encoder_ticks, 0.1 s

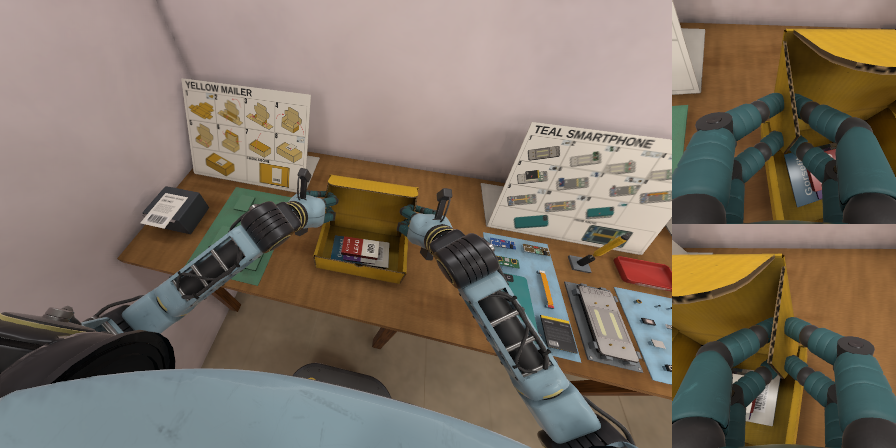R joints 6 25 -32 127 2 -66 128, 505 -90 159, 78 24 -57, 20 -97 -14, 0, tips 19 -7 130, 19 7 130, -19 7 130, -19 -7 131. L joints 5 34 -30 129 7 -62 131, 503 122 159, 79 -25 -56, -21 -97 14, 0, tips 18 7 130, 19 -6 131, -19 -6 131, -19 7 132. Torso joints 742. Base. Head 12 55. Camera 124 15 628, 56 12 -82, 21 -98 0
2115,2334,1679,3493,2070,1299,3501,0,19,-7,130,19,7,130,-19,7,130,-19,-7,131,2103,2434,1705,3519,2129,1345,3533,0,18,7,130,19,-6,131,-19,-6,131,-19,7,132,742,0,0,2048,2184,2673

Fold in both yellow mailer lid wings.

2142,2415,1689,3493,2195,1339,3420,0,19,6,123,19,-13,119,-19,-14,119,-19,15,119,2126,2516,1717,3511,2261,1399,3443,0,18,-5,123,19,12,121,-19,17,118,-19,-16,118,742,0,0,2048,2184,2673
